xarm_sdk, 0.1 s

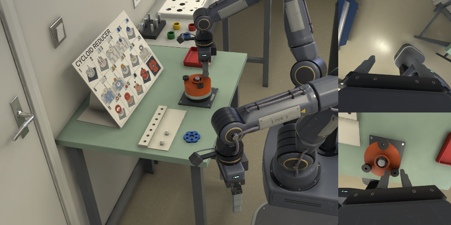R 448 -231 99, 0 0 -100, 26 -97 0, 31. L 202 460 200, 0 0 -100, 47 -88 0, 110. Base. Camera -10 1367 1186, 29 -74 -61, -95 -30 -9
right.set_servo_cartesian([447.9, -230.7, 99.1, 179.8, -0.1, 14.9])
right.set_gripper_position(241)
left.set_servo_cartesian([202.2, 460.5, 200.1, 179.8, 0.0, 28.3])
left.set_gripper_position(850)
base.move(0.0, 0.0, 0.0)

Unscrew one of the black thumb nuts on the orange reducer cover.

right.set_servo_cartesian([447.5, -230.1, 99.5, 179.8, -0.1, -12.1])
left.set_servo_cartesian([202.2, 460.7, 200.1, 179.7, -0.1, 28.3])
base.move(0.1, 0.0, 0.0)
